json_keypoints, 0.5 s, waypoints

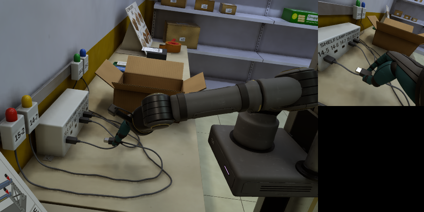R 513 116 67, 49 -10 -87, -20 -98 0, 5, tips 13 26 104, 13 49 105, 5 37 56. Base. Camera 517 759 492, -15 -89 -44, -99 11 12
{"arm": {"points": [454.5, 127.8, 171.0, 515.5, 128.3, 66.9, 510.6, 104.2, 66.9], "thumb": [12.6, 26.1, 104.2], "index": [13.3, 49.2, 105.3], "middle": [5.2, 37.2, 56.0]}, "base": [0.0, 0.0, 0.000]}

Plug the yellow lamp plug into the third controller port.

{"arm": {"points": [514.3, 46.9, 170.1, 574.7, 44.2, 65.9, 570.8, 24.6, 66.1], "thumb": [13.7, 39.6, 100.0], "index": [15.3, 36.9, 100.6], "middle": [5.2, 37.2, 54.3]}, "base": [-0.1, 0.0, 0.000]}
